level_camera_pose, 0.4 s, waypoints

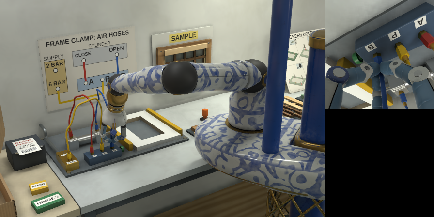R -203 707 1416, -18 94 28, -87 -29 40, 4, tips 0 -8 144, 8 4 145, -12 5 146. Base. Camera 1587, -1 38 92, 100 2 0
R449677604482594528413471540004t500500500i500500500m500500500 B500500500

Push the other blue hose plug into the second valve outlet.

R449675604482594528413471540000t500501499i496498497m507498497
